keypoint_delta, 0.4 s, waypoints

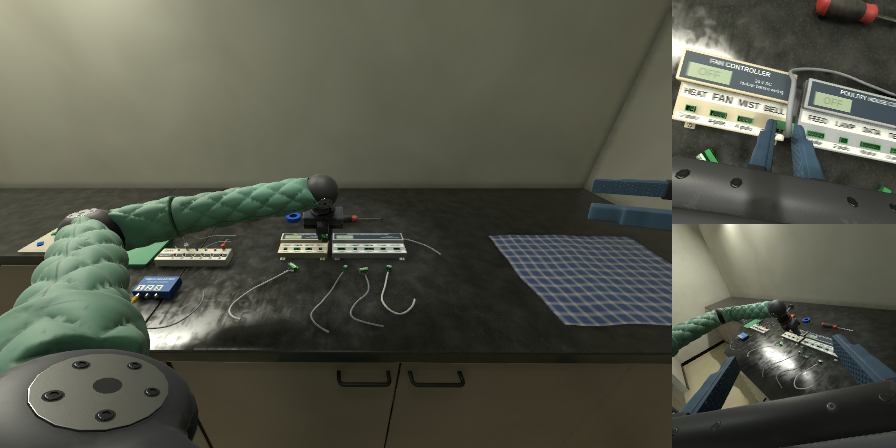R 366 159 344, -75 17 64, 66 2 75, 110. L -37 465 727, 0 91 42, 100 0 0, 19. Camera 542, 0 50 86, 100 0 0

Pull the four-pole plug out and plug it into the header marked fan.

R501500499499500501499500501 L430509500480499501518499501
